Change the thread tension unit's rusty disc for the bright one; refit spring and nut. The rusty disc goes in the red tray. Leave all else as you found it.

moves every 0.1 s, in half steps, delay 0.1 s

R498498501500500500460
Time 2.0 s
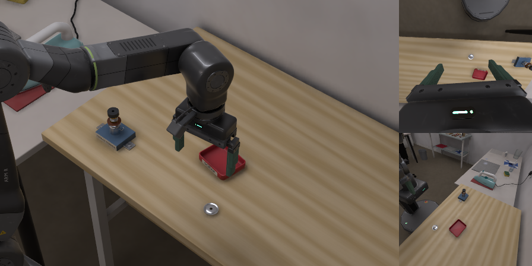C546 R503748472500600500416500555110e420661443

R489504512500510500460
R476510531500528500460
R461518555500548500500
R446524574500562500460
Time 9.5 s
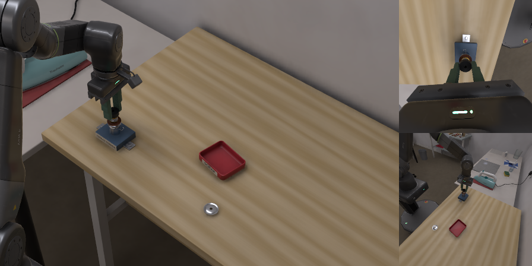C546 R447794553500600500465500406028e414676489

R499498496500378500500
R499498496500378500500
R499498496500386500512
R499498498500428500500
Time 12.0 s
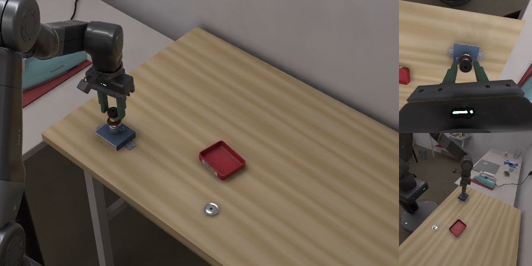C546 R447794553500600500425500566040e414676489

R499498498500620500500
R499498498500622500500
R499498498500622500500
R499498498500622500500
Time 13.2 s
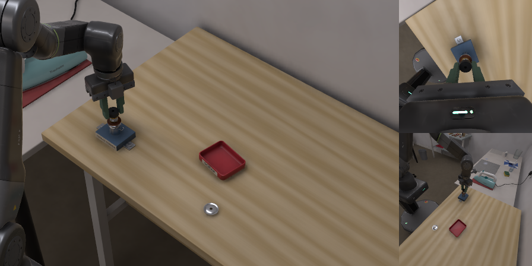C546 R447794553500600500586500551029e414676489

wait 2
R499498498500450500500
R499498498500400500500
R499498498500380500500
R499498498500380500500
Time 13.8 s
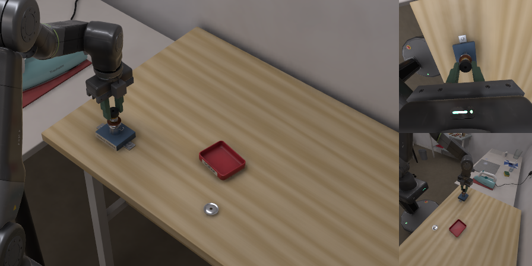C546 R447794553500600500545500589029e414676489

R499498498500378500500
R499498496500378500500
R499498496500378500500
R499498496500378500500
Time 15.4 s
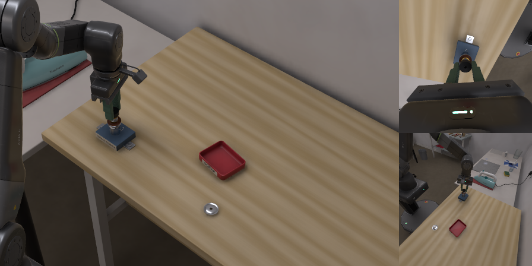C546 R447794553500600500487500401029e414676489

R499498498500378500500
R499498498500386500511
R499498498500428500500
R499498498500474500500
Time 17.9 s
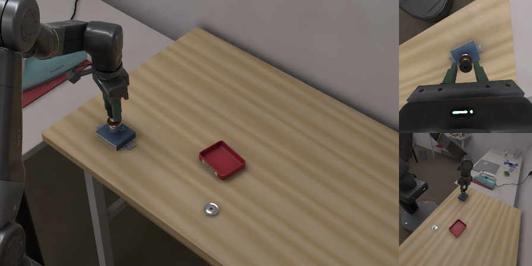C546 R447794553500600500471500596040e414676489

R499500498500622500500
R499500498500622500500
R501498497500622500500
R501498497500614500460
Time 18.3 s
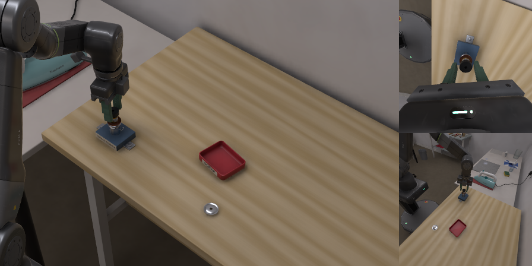C546 R447794553500600499557501582040e414676489

R499498498502572499500
hold
R499498498500504500500
hold
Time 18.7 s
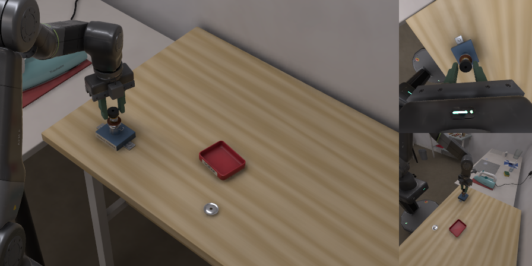C546 R447794553500600500586500551029e414676489

hold
hold
hold
R499498498500450500500
R499498498500400500500
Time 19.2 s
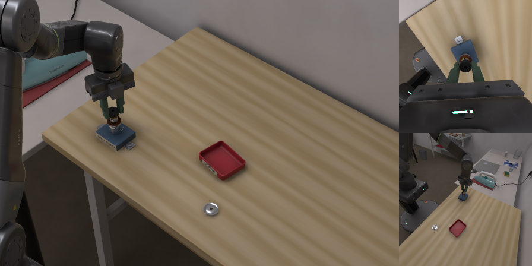C546 R447794553500600500579500562028e414676489

R499498498500380500500
R499498498500380500500
R499498496500378500500
R499498496500378500500
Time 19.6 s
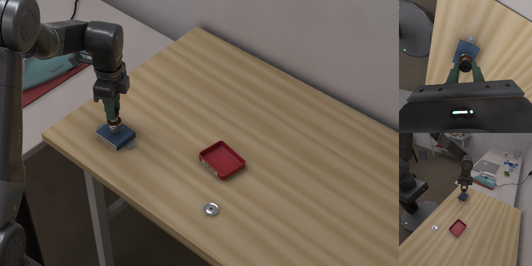C546 R447794553500600500502500600028e414676489

R499498496500378500500
R499498496500378500500
R499498496500378500500
R499498496500378500500
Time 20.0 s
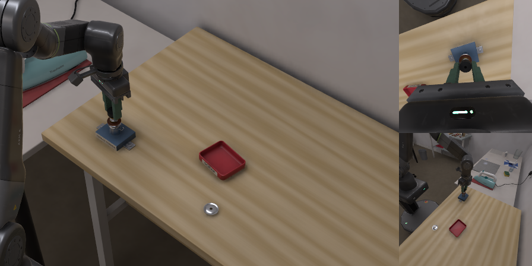C546 R447794553500600500423500564028e414676489

R499498496500378500500
R499498496500378500500
R499498496500378500500
R499498496500378500500
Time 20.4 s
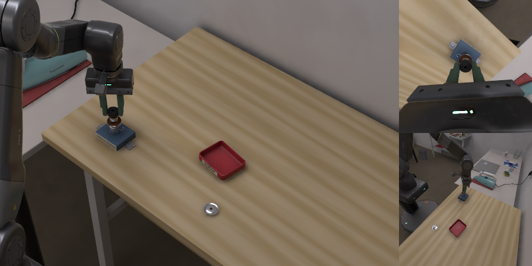C546 R447794553500600500402500480028e414676489

R501498496500378500500
R501498496500378500500
R501498496500378500500
R501498496500378500500
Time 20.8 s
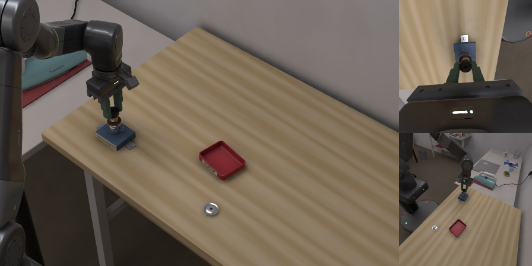C546 R447794553500600500455500411028e414676489

R501498496500378500500
R501498496500378500500
R501498497500378500500
R501498497500386500512
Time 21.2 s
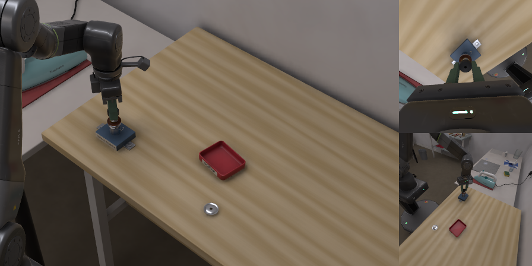C546 R447794553500600500542500409028e414676489

R501498497500428500500
R501498497500474500500
hold
hold
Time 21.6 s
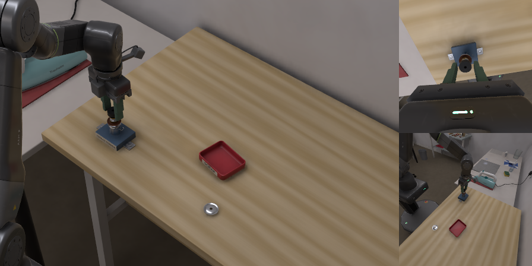C546 R447793553500600500568500427040e414676489

R499498498
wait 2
R499500498500548500500
R499500498500598500500
R499498498500620500500
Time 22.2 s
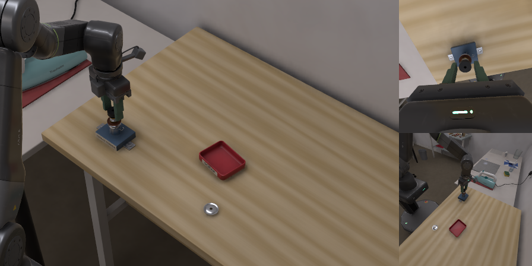C546 R447794553500600500549500413040e414676489

R499498498500622500500
R499498498500622500500
R499500498500622500500
R499498498500622500500
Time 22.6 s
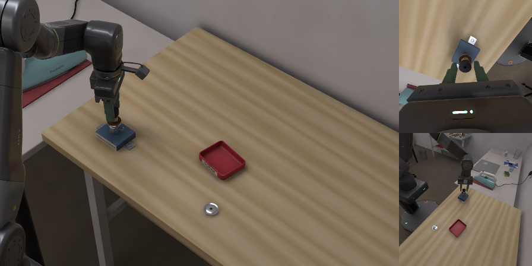C546 R447793553500600500463500407040e414676489

R499498498500622500500
R499498498500622500500
R499500498500622500500
R499500498500622500500
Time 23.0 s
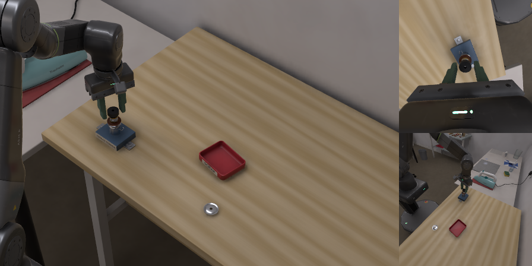C546 R447793553500600500404500471040e414676489

R499498498500622500500
R499498498500622500500
R501498497500622500500
R501498497500622500500
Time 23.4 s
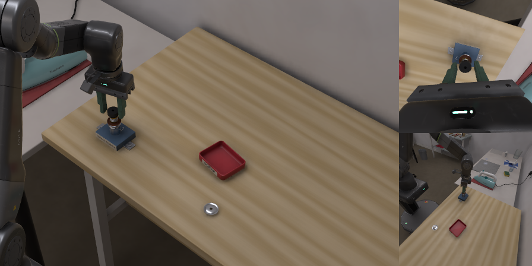C546 R447794553500600500418500557040e414676489

R499498498500622500500
R499498498500620500500
R499498498500620500500
R499500498500622500500
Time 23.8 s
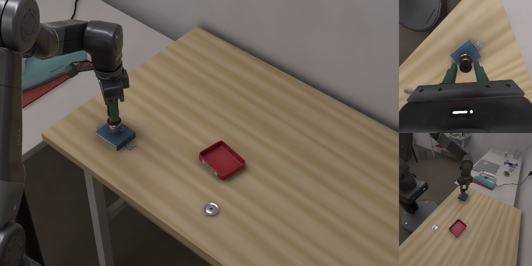C546 R447793553500600500493500600040e414676489

R499500498500622500500
R499498498500622500500
R499498498500614500460
R499498498500572500500
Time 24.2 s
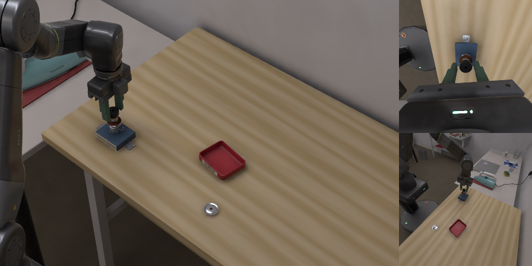C546 R447794553500600500573501568040e414676489

R501498497500528500500
hold
hold
hold
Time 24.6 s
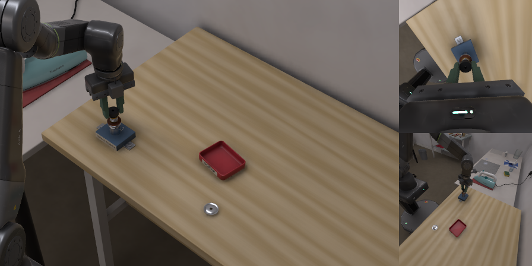C546 R447794553500600500586500550028e414676489

R499498496500450500500
R499498496500400500500
R499498496500378500500
R499498498500376500500
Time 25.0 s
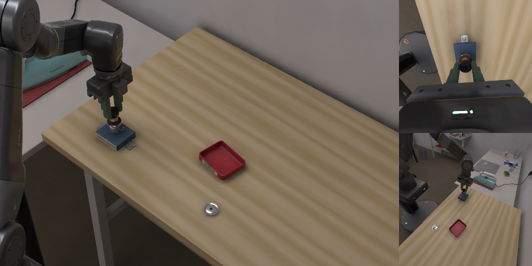C546 R447794553500600500545500589028e414676489

R499498498500376500500
R499498498500378500500
R499498498500378500500
R499498498500378500500
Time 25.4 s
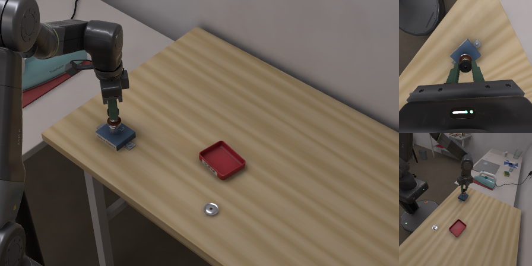C546 R447793553500600500458500591028e414676489

R499498498500378500500
R499498498500378500500
R499498498500378500500
R499498498500378500500
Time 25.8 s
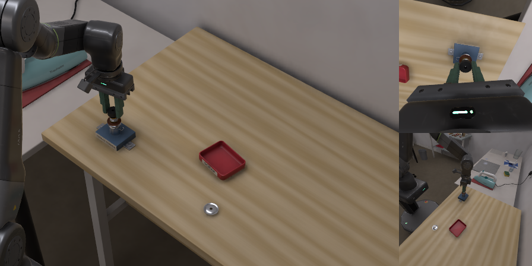C546 R447793553500600500403500524028e414676489

R499498498500378500500
R499498498500378500500
R499498498500378500500
R499498498500378500500
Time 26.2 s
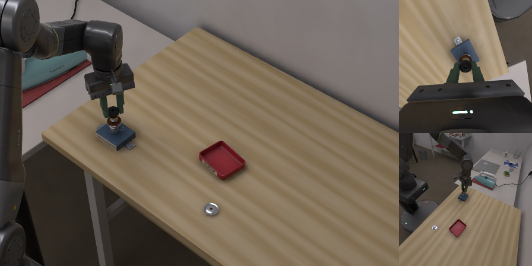C546 R447793553500600500421500439028e414676489

R499498496500378500500
R499498496500378500500
R499498496500378500500
R499498496500378500500
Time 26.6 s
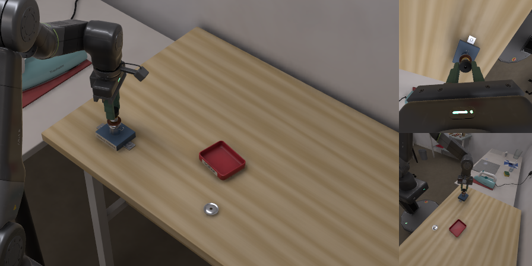C546 R447793553500600500498500400028e414676489

R499498496500378500500
R499498496500386500512
R499498496500428500500
hold
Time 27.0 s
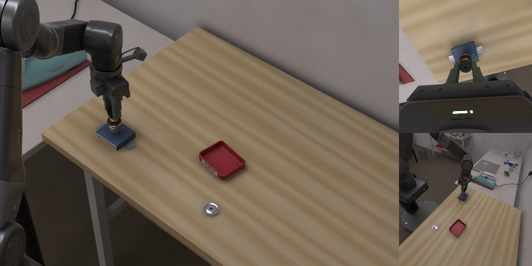C546 R447793553500600500567500426036e414676489

R499498498500496500500
hold
hold
hold
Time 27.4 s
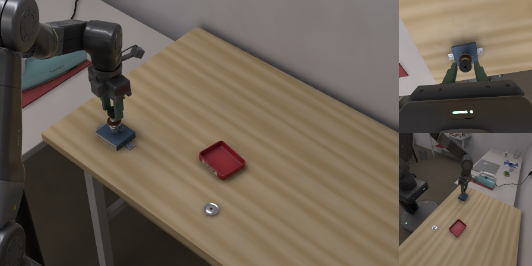C546 R447793553500600500568500427040e414676489

R499498498500550500500
R499498498500600500500
R501500497500620500500
R501500497500622500500
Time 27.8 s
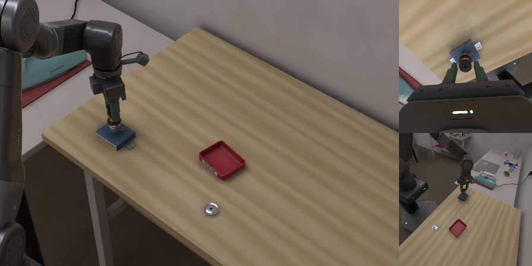C546 R447793553500600500518499402040e414676489

R499498498500622500500
R499498498500622500500
R499498498502622499500
R499500498500622500500
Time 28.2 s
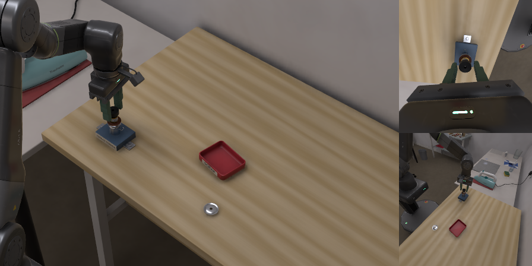C546 R447793553500600500434500425040e414676489

R499498498500622500500
R501498497500622500500
R499498498500622500500
R499498498500622500500
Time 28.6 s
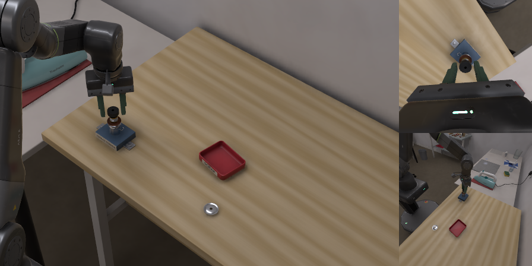C546 R447793553500600500400500505040e414676489

R499498498500620500500
R499498498500620500500
R499500498500622500500
R499500498500622500500
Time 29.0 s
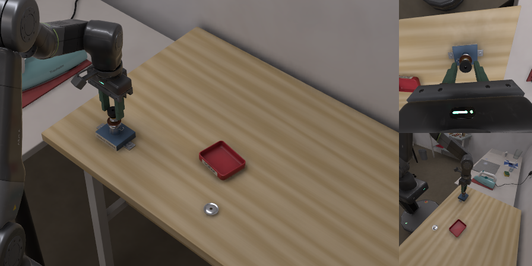C546 R447793553500600500441500581040e414676489

R501498497500622500500
R501498497500622500500
R499498498500622500500
R499500498500622500500
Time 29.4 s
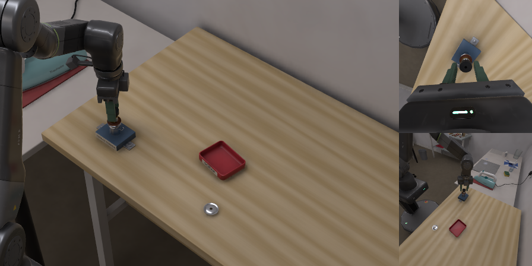C546 R447793553500600499526501596040e414676489

R499498498502622499500
R499498498502622499500
R499498498500622500500
R499500498500614500460
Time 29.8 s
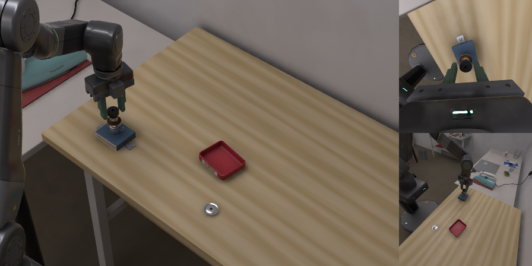C546 R447793553500600500592500540040e414676489

R499498498500572500500
R499498498500526500500
hold
hold
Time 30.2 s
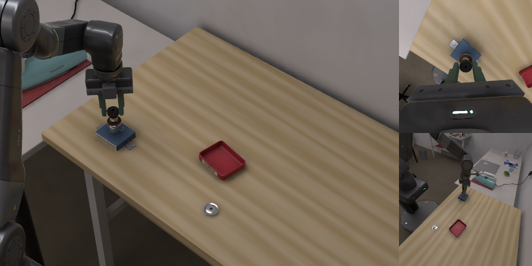C546 R447793553500600500600500508029e414676489

hold
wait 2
R499498498500452500500
R499498498500404500500
R499498498500384500500
